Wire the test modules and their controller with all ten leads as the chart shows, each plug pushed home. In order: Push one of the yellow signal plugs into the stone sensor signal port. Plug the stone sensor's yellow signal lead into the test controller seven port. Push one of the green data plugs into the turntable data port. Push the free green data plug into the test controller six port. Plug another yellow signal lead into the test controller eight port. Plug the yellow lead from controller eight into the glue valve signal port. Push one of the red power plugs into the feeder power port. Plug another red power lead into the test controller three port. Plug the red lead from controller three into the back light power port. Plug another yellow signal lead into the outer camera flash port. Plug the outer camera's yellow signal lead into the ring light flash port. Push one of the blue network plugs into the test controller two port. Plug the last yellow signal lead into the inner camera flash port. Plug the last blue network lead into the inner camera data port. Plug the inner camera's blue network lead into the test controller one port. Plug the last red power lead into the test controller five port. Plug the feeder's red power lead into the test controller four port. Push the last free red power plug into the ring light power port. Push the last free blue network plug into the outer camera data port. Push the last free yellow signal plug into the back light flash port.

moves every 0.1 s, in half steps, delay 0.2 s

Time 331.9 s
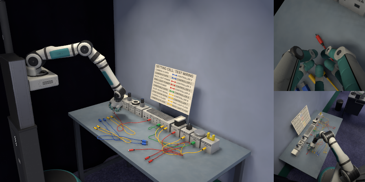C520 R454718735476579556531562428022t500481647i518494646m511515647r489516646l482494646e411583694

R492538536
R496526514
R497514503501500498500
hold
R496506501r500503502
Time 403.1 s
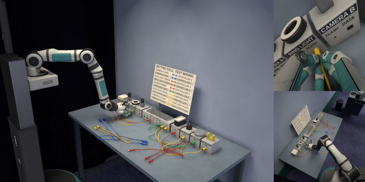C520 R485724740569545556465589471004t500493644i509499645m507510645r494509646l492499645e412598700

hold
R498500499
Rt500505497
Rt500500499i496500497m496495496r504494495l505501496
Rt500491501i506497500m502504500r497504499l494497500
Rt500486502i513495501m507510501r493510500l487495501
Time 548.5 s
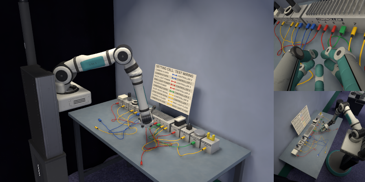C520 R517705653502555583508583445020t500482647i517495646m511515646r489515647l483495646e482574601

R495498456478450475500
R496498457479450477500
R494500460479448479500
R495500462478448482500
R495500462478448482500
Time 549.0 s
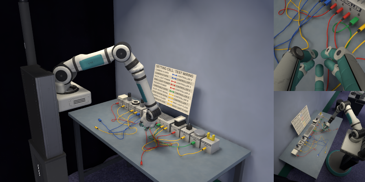C520 R515706640481572567551565445020t500482647i518494646m511515646r489515647l482495646e480570600

R493500462478448482500
R493500462478448484500
R493502462479446485500
R493504462480446487500
R493502462480444489500
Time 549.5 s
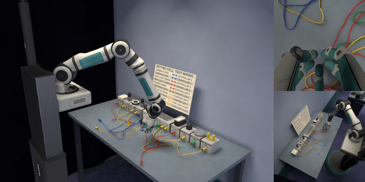C520 R514706629469586539583545467020t500482647i518494646m511515646r489515647l482495646e479566604

R493502462481444491500
R493502464481444491500
R493504464481444493500
R492504465482444495500
R491506463480444498500
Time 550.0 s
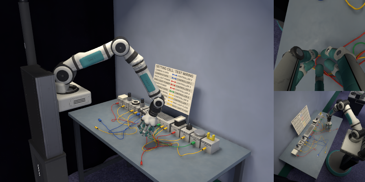C520 R513708617466594507594534506020t500482647i518494646m511515646r489515647l482495646e477564609

R491506463481444499500
R491506463484444501500
R491506463484444503500
R491508463485442505500
R491508463485442505500
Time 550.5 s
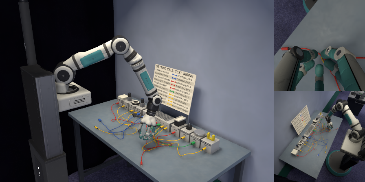C520 R511710607473593476581536547020t500482647i517494646m511515646r489515647l482495646e477564614

R489508464485444507500
R491508463486444508500
R491510463489444512500
R491510463489444512500
R492512465489444512500
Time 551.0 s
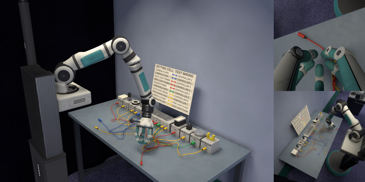C520 R510712596487587453545547576020t500482647i517494646m511515646r489515647l482495646e476564618

R495512468491446513500
R496510478493456511500
R496506487496470507500
R496502495499484504500
R497500497
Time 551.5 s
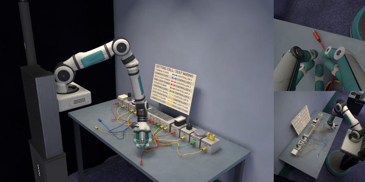C520 R509715587502583444500556583020t500482647i517494646m511515646r489515647l482495646e477566617

hold
hold
R496520474494506500500t500498500i502500500m501502500r499501500l498499500
R493540450489512499500
R490550440487514500500
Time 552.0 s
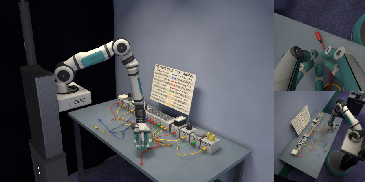C520 R509716586505582443493557582020t500482647i518494646m511515646r489515647l482494646e477566617

R494544445489514499500r499501500
R493536464493508498500
R495526485
R497514497
R498508499m500502502
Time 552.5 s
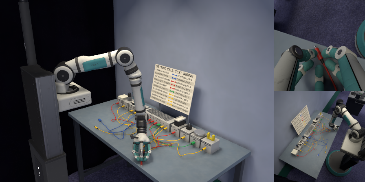C520 R508727573499577436501564577023t500480647i519494646m512516646r488515646l481494646e483580611

Rm501504503r499505502
Rt500502500i499500500m500504503r500504502l501500501
Rt500505500i495501500m499502502r502501502l504501501
R498506499t500505500i492502500m498500502r504498502l507502500
Rt500505500i495501500m497500502r502500502l506502500
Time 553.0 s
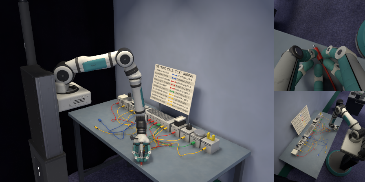C520 R508728574499577436501564577018t500481647i519494646m511511645r489512645l481494647e483581611

Rt500505500i495502500m499502502l506502500
R497502497t500502499i497501498m499502500r501502500l503501498
Rt500505498i492503496m495498498r505497498l508503496
Rt500506497i490504495m494496497r506495497l509504495
hold
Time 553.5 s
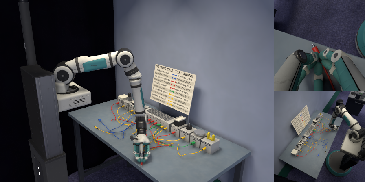C520 R508729574499577436501564577008t500488646i513495647m509508645r491508645l487495647e483582611

Rt500504498i492503496l507503496
Rl507503496
Rt500499501i499501500m499503501r501503501l501501500
R498502499t500503499i494503497m496499499r504498499l506503497
Rt500505497i492504495m495497497r505497497l508504495
Ri491504495r506496497
hold
R498500499
R498498499
R498494499
R498484499r505496497l508503496
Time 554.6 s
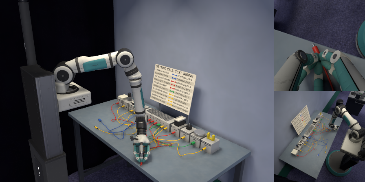C520 R508729573499577436501564577005t500490646i511496647m508507645r492507645l489496646e483582611

R498474501
R498460501t500504498
R498456501
R498468499
hold
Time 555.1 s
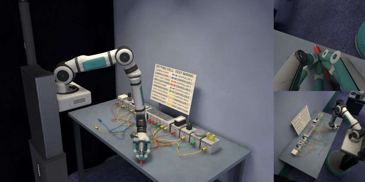C520 R508724573499577436501564577006t500490646i510496647m508508645r492508646l489496647e482577611

hold
hold
hold
R498498501
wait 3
R493498506500514500500
R487498512498528501500
